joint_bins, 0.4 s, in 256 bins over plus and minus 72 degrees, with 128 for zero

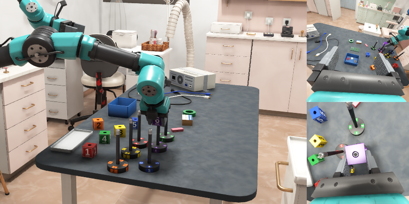R joints 21 58 40 14 69 97, 790 -509 122, 29 44 -85, 83 -56 -1, 40. L joints -33 18 125 23 -34 145, 574 18 383, 88 -42 -22, -43 -90 -2, 94. Camera 393 -1702 563, 29 91 -29, 96 -29 3

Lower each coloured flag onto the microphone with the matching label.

130 135 128 129 122 124 81 128 128 128 128 128 128 255
